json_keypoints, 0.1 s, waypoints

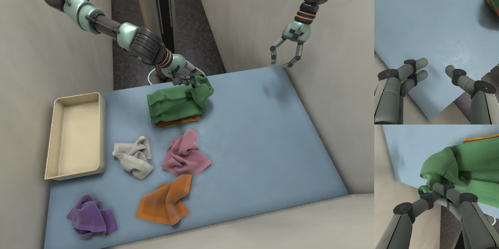R 458 -350 198, 32 48 -82, -45 -68 -57, 0, tips 0 -2 145, 12 2 147, -12 7 146. L 677 -54 207, 14 -42 -90, -98 -17 -8, 29, tips 0 23 145, 12 -22 147, -12 -22 147. Base. Camera 743 -688 760, -27 30 -92, 74 67 0
{"right": {"points": [420.1, -407.8, 296.5, 462.7, -343.6, 204.0, 453.7, -357.3, 192.5], "thumb": [0.0, -2.5, 144.8], "index": [11.5, 2.0, 146.7], "middle": [-11.5, 6.5, 146.4]}, "left": {"points": [660.0, -4.0, 315.1, 653.5, -58.4, 205.6, 701.1, -50.0, 209.3], "thumb": [0.0, 23.2, 145.4], "index": [11.5, -22.5, 146.7], "middle": [-11.5, -22.4, 146.7]}, "base": [0.0, 0.0, 0.000]}

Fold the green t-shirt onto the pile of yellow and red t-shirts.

{"right": {"points": [389.6, -460.0, 274.2, 434.8, -390.6, 186.8, 426.1, -403.9, 174.0], "thumb": [0.0, 25.4, 125.2], "index": [11.5, -21.6, 132.0], "middle": [-11.5, -17.3, 133.2]}, "left": {"points": [661.1, -2.5, 314.9, 654.1, -57.5, 205.7, 701.6, -49.1, 209.1], "thumb": [0.0, 24.0, 145.6], "index": [11.5, -22.6, 146.6], "middle": [-11.5, -22.7, 147.0]}, "base": [-0.1, 0.2, 0.001]}
